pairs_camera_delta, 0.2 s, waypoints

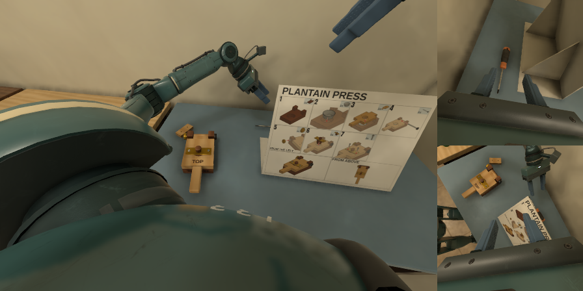R 207 -188 244, -32 33 89, 44 -78 45, 50. L 184 -193 568, 75 52 40, -16 74 -65, 52. Base. Head 42 48. Camera 467, 0 -67 -74

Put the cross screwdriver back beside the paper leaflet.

R: position x=+0 y=+0 z=+0 | L: position x=-41 y=-28 z=-31 rotation rx=-0.2 ry=+0.1 rz=+0.2 | base forward=+0 left=+0 turn_left=+0.0
